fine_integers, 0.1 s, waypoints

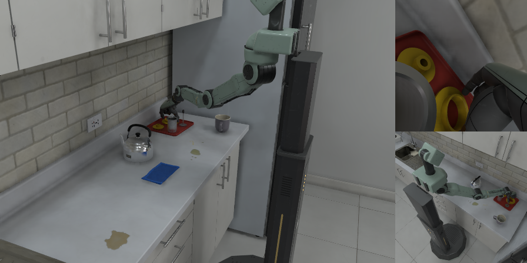R 746 -474 937, -3 -35 -94, 100 -10 0, 61, tips 19 1 149, 20 111 150, 8 52 90, -14 48 80. Base. Camera -308 1632 1832, 35 -85 -39, -92 -39 4
74581,-47419,93745,21275,19289,-3878,6130,1928,120,14883,1986,11072,14972,768,5247,8964,-1369,4833,7972,0,0,0

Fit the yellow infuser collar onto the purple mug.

74589,-47411,93842,21313,19217,-3853,5570,1928,520,14883,1886,10372,14972,769,5248,8975,-1383,4810,8003,33,0,2
